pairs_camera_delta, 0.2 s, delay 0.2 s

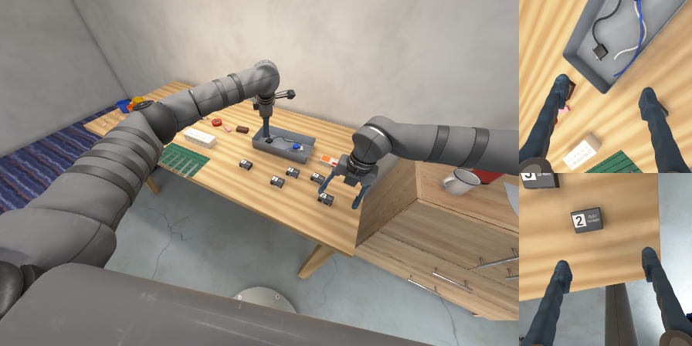R 270 79 593, 0 64 77, 85 40 -33, 100. L 28 -218 759, 4 27 96, 2 96 -27, 100. Camera 1423, 0 -65 -76

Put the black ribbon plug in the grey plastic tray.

R: position x=+0 y=+0 z=-1 rotation rx=-0.3 ry=+0.0 rz=+0.0 | L: position x=-2 y=+2 z=-8 rotation rx=-0.7 ry=-0.1 rz=+0.0
